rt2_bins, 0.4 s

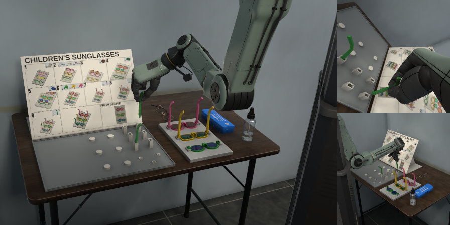R 510 -322 147, 29 -20 -93, 80 59 12, 0, tips 17 47 148, 22 64 149, 8 54 76, -13 51 67. Base. Camera 8 897 722, 27 -86 -43, -94 -33 6

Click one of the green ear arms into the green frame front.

0 59 165 145 130 131 128 255 129 128 128 128 128 128 128 128 128 128 128 128 128 128 128
